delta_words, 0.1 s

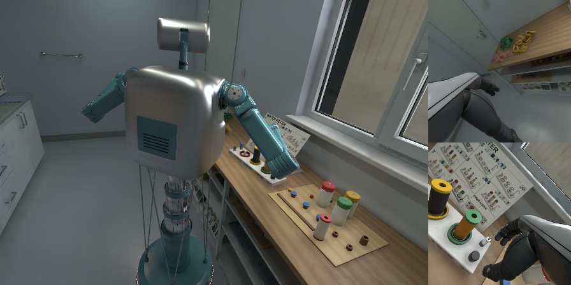R 384 576 1041, -1 100 1, 84 0 54, 53, tips 15 12 125, 24 80 126, 6 81 125. L -449 460 1407, 0 100 0, -38 0 -92, 96, tips 15 12 123, 21 -106 124, 4 -106 125. Base. Camera 741, 4 43 90, 100 -8 0

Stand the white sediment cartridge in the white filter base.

R right 16 down 11 near 54 tipnear 1 cw 3 open 1t500499500i500501500m500500500 L right 0 tipaway 0 B500500500
